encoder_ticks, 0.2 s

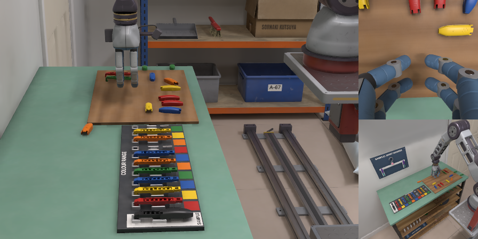R joints 3 40 106 0 34 -92, 811 -24 66, -2 0 -100, 1 100 0, 18, tips 18 -17 147, 18 17 147, -18 17 146, -18 -17 146. Torso joints 434. Base. Camera 798 1325 511, -8 -92 -38, -100 8 2
2078,2508,3258,2052,2438,1000,18,18,-17,147,18,17,147,-18,17,146,-18,-17,146,434,0,0,2048

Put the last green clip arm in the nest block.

2145,2520,3231,2046,2447,944,18,18,-17,147,18,17,147,-18,17,146,-18,-16,146,434,0,0,2048
